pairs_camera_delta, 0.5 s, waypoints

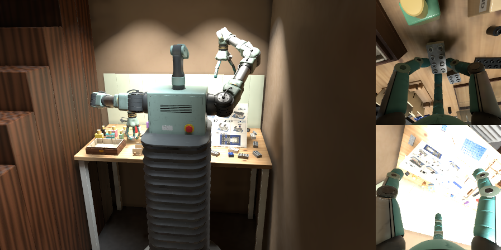R 221 -324 1840, 1 94 34, -99 -3 13, 142, tips 0 -82 147, 71 41 147, -71 41 147. L -378 86 2032, 1 94 34, -14 -34 93, 31, tips 0 25 146, 21 -14 146, -18 -10 145. Base. Camera 810, -1 -94 -34

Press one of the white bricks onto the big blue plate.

R: position x=+0 y=+0 z=+0 rotation rx=+0.0 ry=+0.0 rz=+0.0 | L: position x=-1 y=-10 z=-4 grip=-14 thumb thumb_x=+0 thumb_y=-3 thumb_z=-1 index index_x=-2 index_y=+5 index_z=-1 middle middle_x=-1 middle_y=+0 middle_z=+0 | base forward=+0 left=+0 turn_left=+0.0
